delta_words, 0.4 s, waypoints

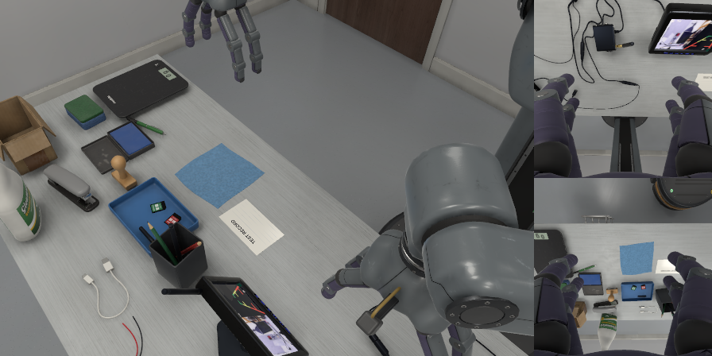R -90 516 792, 0 100 -1, 67 -1 -74, 144, tips 22 -82 176, 22 82 177, -22 82 177, -22 -82 177. L 162 561 234, 0 100 0, -65 0 76, 151, tips 22 88 176, 22 -88 176, -22 -88 176, -22 88 176. Camera 777, 0 75 66, 100 0 0

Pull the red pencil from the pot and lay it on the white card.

R right 1 up 1 near 55 tipnear 8 ccw 10 tipleft 2 close 28t500512500i500482500m500482500r500518500 L right 0
